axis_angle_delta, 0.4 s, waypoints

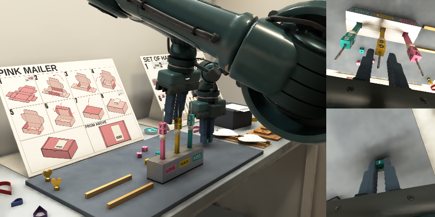R 478 -210 36, 0 0 -100, -28 -96 0, 13. L 435 10 152, 17 0 -99, 2 100 0, 25. Base. Camera -101 686 370, 63 -75 -22, -76 -65 1

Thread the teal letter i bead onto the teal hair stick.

right position: -1.2 3.5 8.0; rotation: -0.06 0.04 1.00 4.6; gripper: 0.9
left position: 6.9 2.8 -0.1; rotation: 0.02 0.26 -0.97 10.7
base: 0.0 0.0 0.0
